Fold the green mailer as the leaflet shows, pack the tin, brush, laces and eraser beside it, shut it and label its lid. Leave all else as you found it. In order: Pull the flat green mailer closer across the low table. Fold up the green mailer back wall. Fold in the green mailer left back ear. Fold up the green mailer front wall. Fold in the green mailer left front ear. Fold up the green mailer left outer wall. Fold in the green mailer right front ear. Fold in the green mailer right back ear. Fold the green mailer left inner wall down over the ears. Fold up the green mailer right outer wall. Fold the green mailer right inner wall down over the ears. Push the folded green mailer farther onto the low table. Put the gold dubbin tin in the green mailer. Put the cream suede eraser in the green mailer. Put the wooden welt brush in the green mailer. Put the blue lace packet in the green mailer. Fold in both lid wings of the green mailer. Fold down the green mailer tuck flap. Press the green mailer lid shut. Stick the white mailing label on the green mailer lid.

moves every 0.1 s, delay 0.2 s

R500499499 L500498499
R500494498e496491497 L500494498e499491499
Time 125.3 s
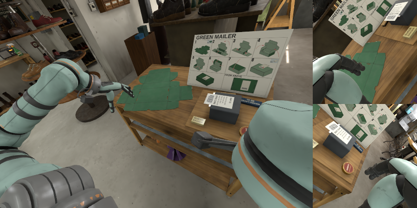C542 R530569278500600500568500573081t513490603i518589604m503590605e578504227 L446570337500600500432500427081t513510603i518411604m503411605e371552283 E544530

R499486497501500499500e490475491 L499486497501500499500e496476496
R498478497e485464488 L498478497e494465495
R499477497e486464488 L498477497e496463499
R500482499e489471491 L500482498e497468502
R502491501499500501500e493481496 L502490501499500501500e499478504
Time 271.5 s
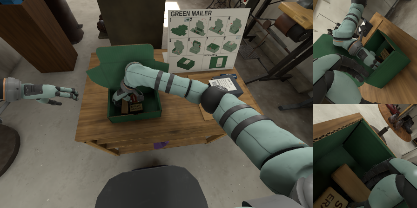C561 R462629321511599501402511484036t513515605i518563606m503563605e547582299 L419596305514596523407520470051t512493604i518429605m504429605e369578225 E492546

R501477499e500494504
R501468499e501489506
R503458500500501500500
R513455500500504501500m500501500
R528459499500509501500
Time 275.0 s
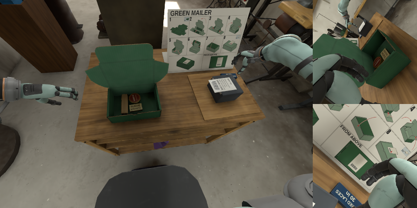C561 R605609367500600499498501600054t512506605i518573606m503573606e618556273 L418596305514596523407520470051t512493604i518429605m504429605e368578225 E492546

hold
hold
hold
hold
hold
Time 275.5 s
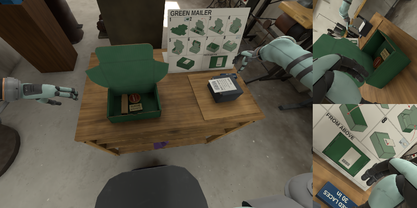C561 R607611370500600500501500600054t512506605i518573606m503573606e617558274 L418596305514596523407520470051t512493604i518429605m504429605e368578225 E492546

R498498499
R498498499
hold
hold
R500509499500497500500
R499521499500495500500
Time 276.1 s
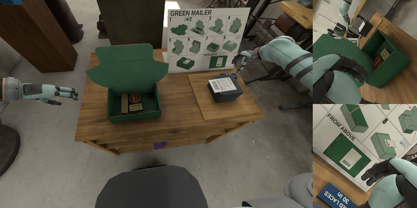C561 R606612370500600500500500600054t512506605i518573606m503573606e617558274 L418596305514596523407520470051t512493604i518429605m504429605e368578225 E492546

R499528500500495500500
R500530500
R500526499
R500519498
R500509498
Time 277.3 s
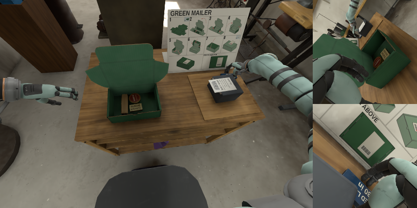C561 R606629371500600500495500600051t512507605i518571606m503570605e613568276 L418596305514596523407520470051t512493604i518429605m504429605e368578225 E492546

Ri500496500m500495500
Rt500502500i500495500m500495500
Rt500502500i500495500m500495500
Rt500502500i500494500m500495500
Rt500503500i500493500m500495500
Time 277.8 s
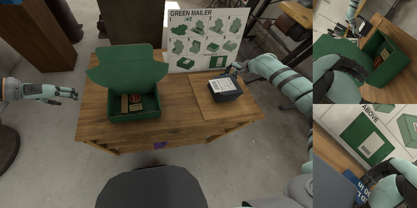C561 R606629371500600500495500600042t513509605i518565606m503562605e613568276 L418596305514596523407520470051t512493604i518429605m504429605e368578225 E492546

Rt500503500i500493500m500494500
Rt500504500i500492500m500494500
Rt500505499i500492499m500494499
Rt500501499i500492499m500500499
Rt500505499i500496499m501498499
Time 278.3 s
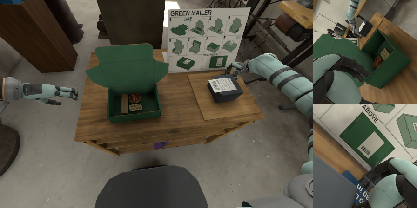C561 R606629371500600500495500600032t513512605i518557606m503556606e613568276 L418596305514596523407520470051t512493604i518429605m504429605e368578225 E492546

Rt501510499i499495498m501497499
Rt501514498i499493498m500496499
Rt501514498m500496499
hold
Ri500492498
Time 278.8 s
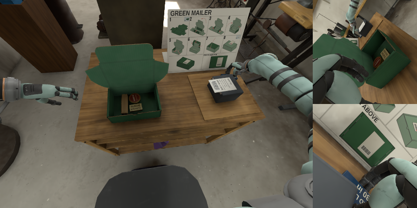C561 R606629371500600500495500600029t513513604i518555606m503555605e613568276 L418596305514596523407520470051t512493604i518429605m504429605e368578225 E492546

hold
hold
hold
R499487499
R499475498500499500500
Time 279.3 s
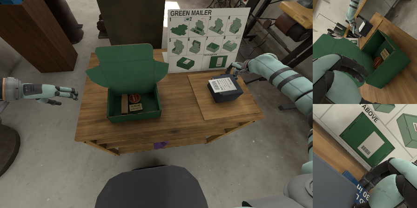C561 R606629371500600500495500600029t513513604i518555606m504555605e613568276 L418596305514596523407520470051t512493604i518429605m504429605e368578225 E492546

R498464496
R495458492500498499500
R487459482500494499500
R480463471499491500500
R476467465499489500500
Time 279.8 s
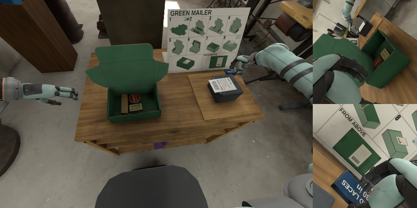C561 R603611367501600500490500600029t513513604i518555606m504555605e619557271 L418596305514596523407520470051t512493604i518429605m504429605e368578224 E492546

R474470462499488499500
R473471461499488500500
R472471462498487500500m500495498
R471472463498486500500
R468473464499486500500
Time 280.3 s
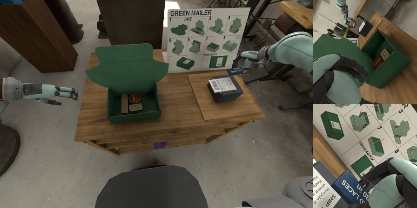C561 R591597349503600500471501596029t513513604i518555606m504555605e625539259 L418596305514596523407520470051t512493604i518429605m504429605e368578225 E492546

R463479470498485499500
R457486476498483499500
R454492483498481500500
R453496489498481500500
R452498491499482499500
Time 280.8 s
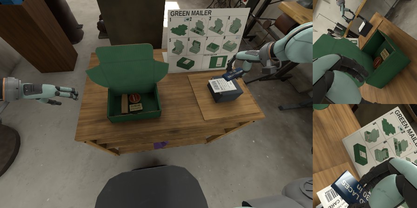C561 R568586333506600498442505581029t513513604i518555606m503555605e625533258 L418596306514596523407520470051t512493604i518429605m504429605e368578225 E492546

R452498491499482499500
R452498491499482499500
R452499491499482499500
R452499491499482499500
R452499492499482499500t502513499
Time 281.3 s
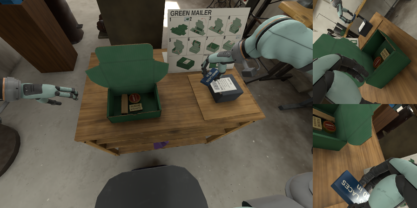C561 R545586329509600498420508560029t513513604i518555606m503555605e617549275 L418596305514596523407520470051t512493604i518429605m504429605e368578225 E492546

R453503493499482500500
R453508493499482500500
R453514495499482499500
R454520497499483499500
R456526498499484499500
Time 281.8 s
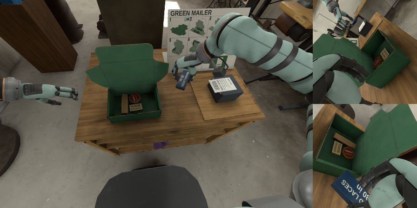C561 R516590325512599500404512526029t513513605i518555606m503555605e599559293 L418596305514596523407520470051t512493604i518429605m504429605e368578225 E492546

R457529499500484500500
R459531500500485500500
R463532500500486500500
R474534499500490500500
R487537499500495500500
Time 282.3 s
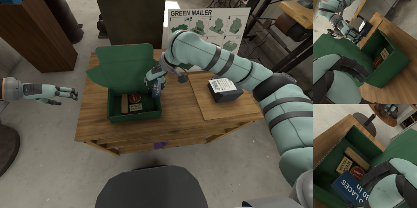C561 R492607325514599502401514496029t513513605i518555606m503555605e576571301 L418596305514596523407520470051t512493604i518429605m504429605e369578224 E492546

R496538500
R501537500
R502529499
R501519499
R501509499
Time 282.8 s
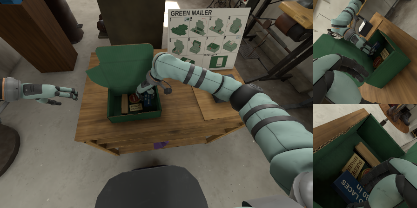C561 R489625325514599502401514491029t513513605i518555606m503555605e571582298 L418596305514596523407520470051t512493604i518429605m504429605e369578224 E492546

hold
hold
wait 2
R502499500t500513498m500495498
R503499500
hold
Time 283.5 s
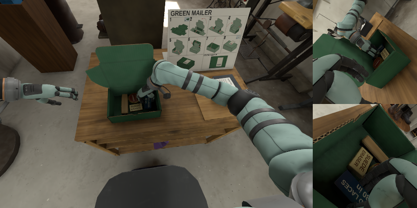C561 R489629326514599502401514491029t513513605i518555606m503554605e571583297 L418596305514596523407520470051t512493604i518429605m504429605e369578225 E492546

hold
hold
Rt500506499i500496499m500498499 L505494502501504501500
R501498499t501500500i500499500m500499500 L509490505502508502500
R501494499t500499500i500501500m500501500 L511488506502510503500
R501488499t500499500i500502500m500502500 L511487507502511503500m500499500
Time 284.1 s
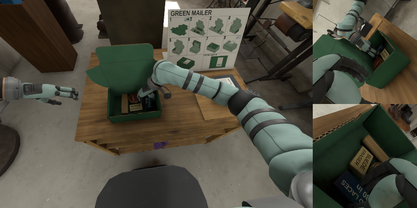C561 R489629326514599502401514491031t513512605i518555606m503555605e571583297 L420594307514596523405519476051t512493604i518429605m504429605e369577228 E492546

R501481499t500499500i500503500m500503500 L511486507502511502500
R501474499t500498500i500503500m500503500 L512487507502511502500t500501500i500499500
R501465499i500508500m500507500 L512487507502511503500
R502458500500498501500t500501500i500506500 L512487507502511503500
R508457501502493503500i500505499m500506500e507482505 L512486507503511502500
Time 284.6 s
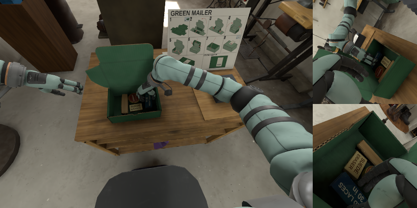C561 R489620325514599502401514491036t513510605i518559606m503558605e573577300 L425589310514596524401515495052t512493604i518429605m504428605e370573240 E492546

R515460502504489505500i500503499m500504500e513486501 L512486507503511502500m500499500
R519465502504487506500i499503500m500504500e515489499 L512487507502511503500
R520469503504485507500t499500499i499503500m500503500 L512487507502511503500t500501500i500499500
R520471504504485507500t499499499i500503500m500503500 L512487508502511503500
R519472503505485507500t499498500 L512487509502511503500
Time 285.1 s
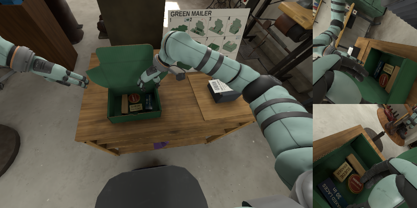C561 R495599327505599510403507475043t513511605i518566605m503566605e580569301 L431583315514596524402510517053t512493604i518428605m504428605e374569252 E492546

R519472503505485506500t500497500i500503500m500503500 L514489512503510502500
R520471504505485506500 L516492516503509502500
R519471505504485507500t500497500i500503500m500503500 L515497520501506502500
R516474507504486507500t500498500 L514501522
R501484515504489505500t500498500i500502500m500502500 L511507520501500500500
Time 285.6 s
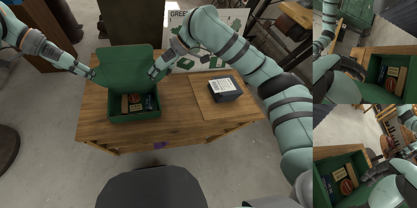C561 R506583330486597518416498446050t513508604i518571605m503571605e587564299 L439578324514596525407504536054t512494604i518428605m504427605e382565265 E492546

R487495523502493503500 L507512516
R482508521501496501500 L503515510
R486518516 L500516506
R493521510 L500514503
R498520505 L500511501
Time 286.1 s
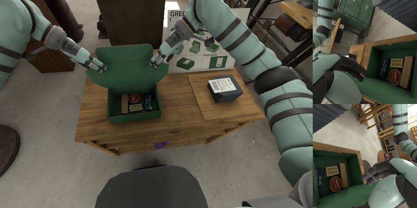C561 R502582339478596519424495435054t512506604i518572605m503572605e578564303 L443584332514596525407504537054t512494604i518428605m504427605e388569270 E492546

R500512502 L500506500
hold
hold
hold
hold
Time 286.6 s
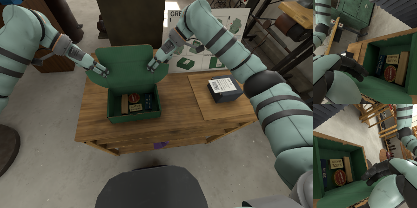C561 R501589342478596520423496436054t512506604i518572605m503572605e577567302 L443589333514596526407504536054t512494604i518428605m504427605e389571270 E492546

hold
L501498499
hold
L501498499
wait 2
R502498498500505501500t500503500i500498500m500498500 L500498498500496498500t500497500i500502500m500502500
R503498497499509503500t500506500i500497500 L499497497500492497500t501495500i500504500
R503498497499510504500t500503500i500498500 L499497496500490497500t500498500i500503500m500502500
R503497497499510504500t500505500i500495500m500495500 L499498496501490496500t500495500i500505500m500505500e497511491
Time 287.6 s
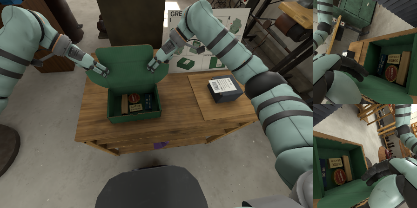C561 R501589342477595521418493443049t512509604i518570605m503571605e579568301 L443588332515595527405507529049t513491604i518430605m504429605e387572268 E492546

R503497496499512504500i500495500 L500498496501488495500m500505500e497514489
R502498495500514505500m500495500 L501498495501485495500t501496500i500504500m500505500
R501498494500516506500t501504500i500497500m500498500 L501498494501484495500t501493500i500505500m500502500
R501498494500517506500t502512498i500493499m500496499 L502498494502483494500t502485498i500510499m500505499
R500497495500518507500t503520496i500488498m500493498 L503498495502483494500t503479496i499513498m500508498
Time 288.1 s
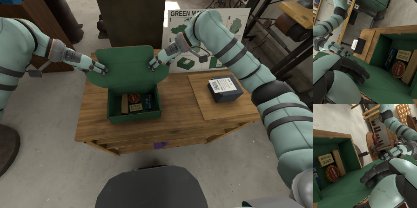C561 R502588340475593526408486463041t511513604i518565605m504568606e586573296 L443588331515594532401514507040t511487604i518436605m504433606e384577261 E492546

R499497495501518507500t503520496i500488498m500491498e508515488 L503498495503483494500t503481496i499512498m499509498
R498498495501517507500m500492499 L504498496503483493500t502488497i500506499m499507499
R497498494501517507500t502509498 L505497496503483493500t502494499i500501500
R496498494501517507500t502503499i500501500m500498500 L505497496503482494500t501499500i500497501m500501500
R496498494501517507500t501496502i500506502m499501501 L505497496504483494500t501504501i500493502m500499501e505518488
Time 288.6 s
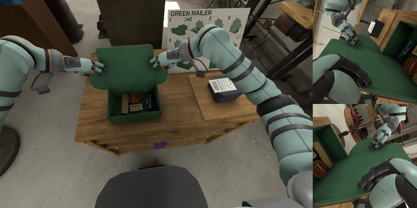C561 R502587338474590535404474494016t512527602i518552603m504559604e592580289 L444587329515590541407526476016t512474603i517449603m504441604e382584251 E492546

R496498495501517508500t501491502i500509502m499502501 L505498496504483493500t501508501i500491502m500497501e508520489
R496498495501517508500 L505498497503483493500t502506501m500498501e510519490
R496498496501517507500t503495501i500503500 L506498498503483493500t503504501m499497501
R496498496502517507500m500501501e486525488 L505498498504483493500i501500500m499498501
R496499497502517508500t504499500i500499500e482528487 L505499498504483493500t504500501m499498501
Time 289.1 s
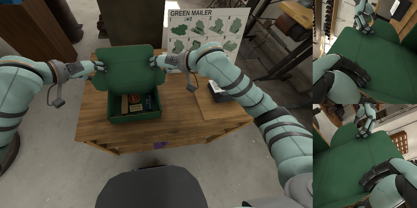C561 R500587337474586545411461524029t510518604i518560605m504559605e591589284 L446587328511586551423539450029t510482604i517440605m504441605e385594245 E492546

R496499497502517508500t503501500i500498500m500500501e479528486 L505499498504483493500t503499500i500501500
R496500495503516508500t503508499m500499500 L506500497505484494500t503492499i500504499m500501500
R496501494504516508500t503515497i500494499m500497499 L506501495507484494500t503487497i499507498m500504499
R496502492506515509500t504521495i500490498m500495498 L506502493509485493500t504481495i499511497m500506498
R497502490507512508500t503519494i500491497m500495498 L506502492509488495500t503482494i500509497
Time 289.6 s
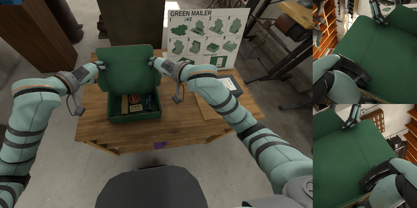C561 R498587335477579557429447546024t511521604i518557605m504558605e581604275 L448587327504579561447554434023t511479604i518444604m504442605e398607239 E492546

R499502490505502501500t503515495i500492498m500493498 L505502492505498501500t503485495i500508498m500506498
R500503493503492494500t502511497m500490497 L503502493501509506500t503489497m500508497
R501503495501486491500t502508498 L501503495498514508500t502492498m500509497
R501502496500484491500t502508498i500498500m500490497 L500502496497515509500t502492498i500503500m500510497
R502501496500484491500i500498500 L500501495497516509500t502491498
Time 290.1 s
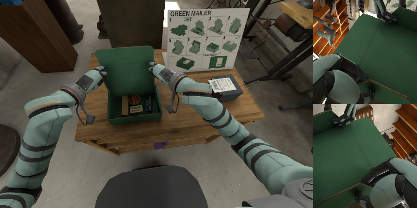C561 R497589332476575562428444540004t512534602i518546602m504555604e583606271 L450588324504575566444557439005t512467601i517454602m503445604e397609234 E492546

R502502495500485490500t502508497i499497499m500492498 L500502495497516509500t502491497i500504499
R501502495500485491500t502509497i499496498 L500502496497515508500t502491497i500505498m500507498
R501502496500486492500t502507498i500497499 L500503496498513508500t502491497i500506498m500507499
R501502497501490494500t502505499m500496499 L500503496499509506500i499507498
R501502497502494497500t502506498i500496499m500496499 L500502497501506504500t502491497
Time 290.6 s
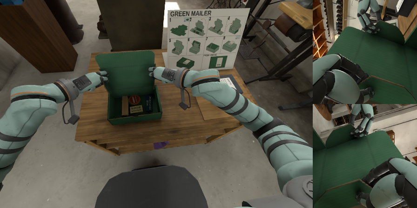C561 R498590329473579555410459515000t511535602i517546603m504550604e595591280 L450590322509579561420542458000t512465602i518455603m503450604e382594238 E492546

R501503496503496498500t502509497i500494498 L501502497502505503500t502490497i499508497m501506498
R500504495504496498500m500495498 L501504496503504503500i500508496
R501507491507494497500t503510497i499493497m500494498 L502508492506506505500t502489496i500509496e500505490
R502512487510492495500i499492497 L502512487508509508500e499505484
R502515484512490494500t503510496 L502516485510510510500e497502482
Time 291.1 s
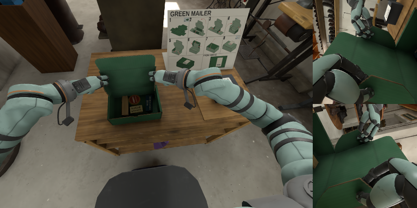C561 R499592327471576559408462504000t511536602i518545603m504549604e599589279 L450592319509576565413538468000t511465602i517456603m504452604e379592235 E492546

R503518484514490493500i500491496 L503518485511510511500
R503520485515490493500 L503520484511509511500
R503522485515491493500m500497499 L502522485512509511500
R503524486516493494500 L502524486513508511500i500510495m500502500
R503525488516494495500 L501525488514506510500
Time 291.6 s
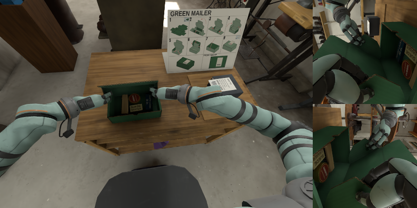C561 R500601319468562571405476479000t511535602i518545603m504547603e604590271 L451601311508563578403524491000t511465602i517455603m504453603e377593224 E492546

R502525491516495496500 L501525490514505509500
R501523493515496497500 L501523493513504508500
R501514496509498498500 L500514496508502505500
hold
hold
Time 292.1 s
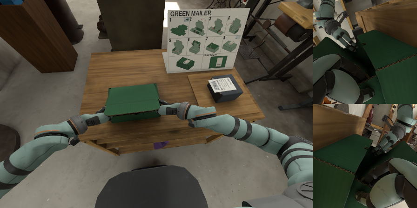C561 R502613315466544583406490466000t511535602i518545603m504547603e606595261 L451612307507544589401510503000t511466602i517455603m504454604e378595214 E492546

Li499511495
Rt502508498i499492497m500499500 Lt502491497i500509496m500501500
Rt501503499i500497499 Lt501497499i500503499m500501500
Rt500499500i500501500m500501500 Lt500501500i501500500m500499500
Lt500501500i500499500
Rt500499500i500502500m500502500 Lt500501500i500498500m500497500
Rt500498500i500503500m500503500 Lt500502500i500497500m500497500
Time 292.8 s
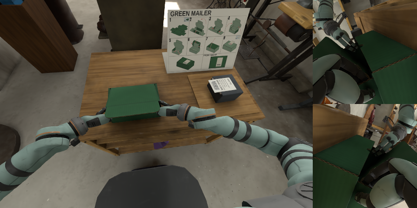C561 R502613315466544583406490467002t511533603i517547604m504547604e606595261 L451612307507544589401510503001t511468603i518454604m504453604e378595214 E492546

Ri500502500 Lt500502500i500497500m500497500
Ri500501500 Lt500502500i500499500
Rt501500499i500499500
hold
R500498498500499500500 L501498498500501500500t501502500i500498500m500498500
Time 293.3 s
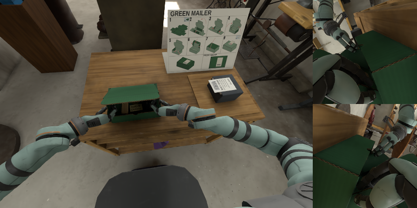C561 R502613315466544583406490467007t511530603i517549604m504550604e606595261 L451613307507545589401510503007t511470603i518452604m504450604e378595214 E492546

R501493493497495499500 L501493494497505500500t501503501i500496501m500497501
R503488489494490499500t501501500 L501488489494510499500e475462518
R504486486492487498500t501499500i500501500m500501500 L501485485492513499500t501502501i500497501e470444524
R506485487491487498500t501497502i500504501m500502501 L499485485491514499500t501502501e472433528
R510487492493490499500t501495502i500505501m500503501 L493488490493510499500i500498500m500499500e480439522
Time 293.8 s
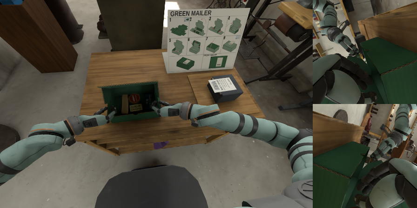C561 R502609310457551574411489456006t512531602i517548603m504550604e611583269 L452609302519551584402511515013t512473604i518448605m504447605e369580220 E492546

R513490498495493499500i500504501 L487490495495505499500i500499500
R514491500495494499500t500497501i500503501m500502501 L486490497496504499500t500501500
R512492499495494500500 L487490497496504499500e499498490
R512491501496496500500 L487491496496505499500e499500490
R517489504496497499500 L485490496495505499500e499499490
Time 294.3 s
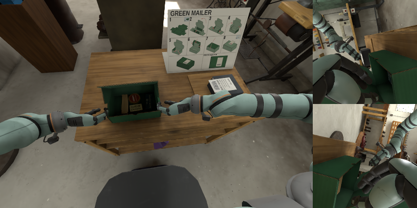C561 R508604308447559561418485444016t512525604i517554605m504554605e615553278 L446604299529559575404515526017t512475604i518446605m504446605e363561222 E492546

R520489503495496499500 L482489496495505498500e499498490
R515492501496496499500 L487492496497504498500
hold
hold
R500500498 L501498500
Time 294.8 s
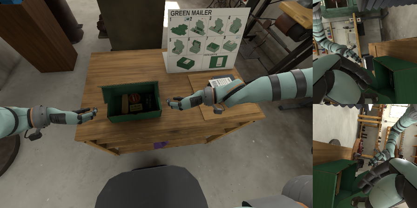C561 R516600310445563555421481441017t512525605i517554605m504554605e611529282 L440600297536563569407519532017t512476604i518446605m504446605e363560217 E492546

R500499498t500499500i500501500m500501500 L500498500
R499495500494500502500t500498500i500502500m500502500 L497498508495498501500
R498490503487500504500t500499500i500501500 L493498518490496503500
R499489506484500504500t500497500i500503500m500503500 L490497526486495503500
R499489505483500505500t500498500i500501500m500501500e491491507 L489497530484494503500i500499500
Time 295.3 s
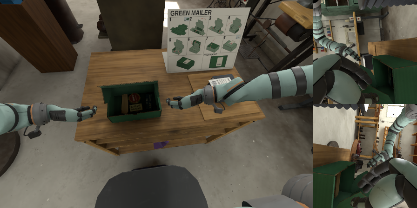C561 R515598310443566549422474444019t512524605i517555605m504555605e609526283 L438600301533568565406519528017t512476604i518446605m504446605e362558222 E492546

R498488505483500505500t500496500i500503500m500503500e493497506 L489497531484493504500
R499488504484500505500t500499500i500501500m500501500e495499505 L490496530484493505500t500502500i500497500m500498500
R499488504484500505500t501496500i500504500m500504500e496503505 L494497528484493504500t500503500m500497500
R499488505484501505500t501499500i500501500m500501500e496504505 L498498526485493503500
R498489505483501506500t500496500i500504500m500504500e496503506 L502499521488494503500t500504500i500496500m500496500
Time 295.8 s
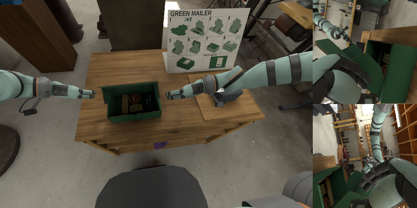C561 R514593313436573524426448457028t513519605i518559605m504559605e606523286 L432601319520589542402518508021t512478604i518444605m504444605e366555240 E492546

R498489505483500506500t500499500i500501500m500501500 L504499516490496503500t500502500i500498500m500498500
R499489505484500505500t500496500i500504500m500504500 L506499512492497502500t500505500i500495500m500495500
R499489505484501505500t500499500i500501500m500501500e495505505 L507499510494497502500t500502500i500498500m500498500
R498489504484501505500t500495500i500504500m500504500e497508505 L507500509494497502500t500506500i500494500m500494500
R498489504484500505500t500499500i500501500m500501500e494506507 L507500508494497502500t501502500i500499500m500499500
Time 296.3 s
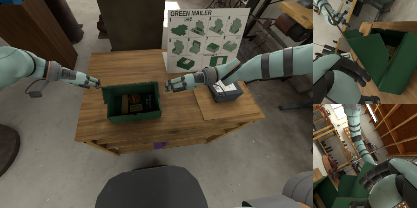C561 R513588315430571504431432476034t513516605i518563605m504563605e603524288 L434601326514595528401515499030t512482604i518439605m504439605e371555252 E492546

R499489505483500506500t500495500i500504500m500504500 L507499508494497501500t501507500i500494500m500494500
R499489504483501506500t500499500i500501500m500501500 L507500509494497501500t500502500i500499500m500499500
R498490504484501505500t500495500i500505500m500504500 L507500509494498502500t500506500i500494500m500494500
R497490505484500505500t500499500i500501500m500501500 L507500509494498502500t500501500i500499500m500499500
R491490503485500505500t500496500i500504500m500504500 L507500508494497501500t500506500i500494500m500494500
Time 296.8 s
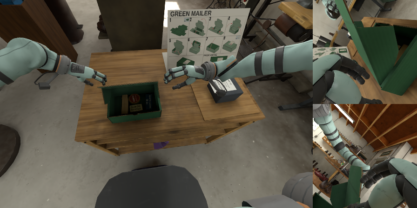C561 R512582317423561483438422500041t512512605i518566605m504566605e601527291 L438602331510598517401511493041t513488604i518434605m504434605e376555261 E492546

R483492500488500504500 L508500508494497501500t500501500i500499500m500499500
R477495497493501502500 L507499509494497501500t500506500i500494500m500494500
R473497495 L506500509494497501500t500501500i500499500m500499500
R473498495e482502512 L507500508494497502500t500506500i500494500m500494500
R476498495e483502511 L509500508494497502500t500502500i500499500m500499500
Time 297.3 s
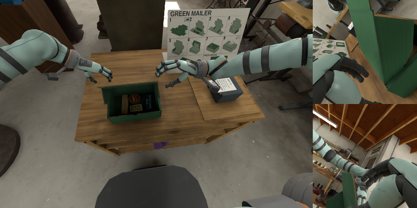C561 R502579317420553473442420515049t512509605i518570605m504570605e595529296 L442603336508600505401508486052t513493605i518428605m504428605e382555269 E492546

R485498496e489502507 L511501509494498501500t500507500i500494500m500494500
L514503509493498501500t500502500i500499500m500499500
L522505509494497502500t500506500i500494500m500494500
L531509508496497502500t500508500i500493500m500492500
L537511507498499501500i500493500
